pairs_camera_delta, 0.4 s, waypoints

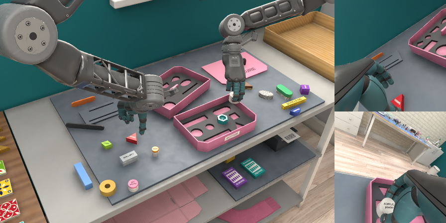R 229 -59 1177, 1 77 63, 3 63 -77, 31, tips 16 23 125, 24 70 126, 6 70 125, -10 43 55. L -99 41 1077, 0 76 65, 62 51 -60, 51, tips 15 -14 125, 23 -79 125, 6 -80 126, -10 -40 66. Base. Camera 1560, 0 -77 -64

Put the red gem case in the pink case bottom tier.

R: position x=-108 y=+65 z=-66 grip=-15 thumb thumb_x=+1 thumb_y=+12 thumb_z=-2 index index_x=-1 index_y=-5 index_z=-1 middle middle_x=+0 middle_y=-6 middle_z=-2 ring ring_x=+0 ring_y=-1 ring_z=+1 | L: position x=-10 y=+5 z=+1 rotation rx=+0.0 ry=-0.2 rz=-0.2 grip=+1 thumb thumb_x=+0 thumb_y=+0 thumb_z=+0 index index_x=+0 index_y=+0 index_z=+0 middle middle_x=+0 middle_y=+0 middle_z=+0 ring ring_x=+0 ring_y=+0 ring_z=+0 | base forward=+0 left=+0 turn_left=+0.0
